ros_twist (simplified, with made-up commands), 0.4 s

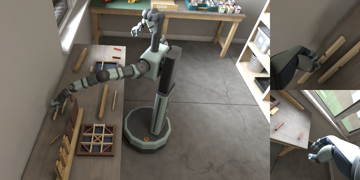R 425 -367 207, 0 0 -100, 100 0 0, 16, tips 13 25 104, 20 53 105, 5 54 105, -8 34 55. L 517 667 37, 1 -1 -100, -87 -50 -1, 3, tips 13 -29 104, 20 -45 106, 5 -45 105, -9 -34 49. Base. Camera -442 1336 1277, 31 -65 -69, -87 -48 7

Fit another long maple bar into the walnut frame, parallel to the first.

right_twist: {linear: {x: 0.000, y: 0.000, z: 0.000}, angular: {x: 0.00, y: 0.00, z: 0.00}}
right_gripper: {position: 0.016}
right_thumb: {thumb_x: 0.000, thumb_y: 0.000, thumb_z: 0.000}
right_index: {index_x: 0.000, index_y: 0.000, index_z: 0.000}
right_middle: {middle_x: 0.000, middle_y: 0.000, middle_z: 0.000}
right_ring: {ring_x: 0.000, ring_y: 0.000, ring_z: 0.000}
left_twist: {linear: {x: 0.025, y: -0.126, z: 0.118}, angular: {x: 0.00, y: 0.00, z: 0.00}}
left_gripper: {position: 0.000}
left_thumb: {thumb_x: 0.000, thumb_y: 0.000, thumb_z: 0.000}
left_index: {index_x: 0.000, index_y: 0.000, index_z: 0.000}
left_middle: {middle_x: 0.000, middle_y: 0.000, middle_z: 0.000}
left_ring: {ring_x: 0.000, ring_y: -0.003, ring_z: -0.004}
cmd_vel: {linear: {x: 0.000, y: 0.000}, angular: {z: 0.000}}
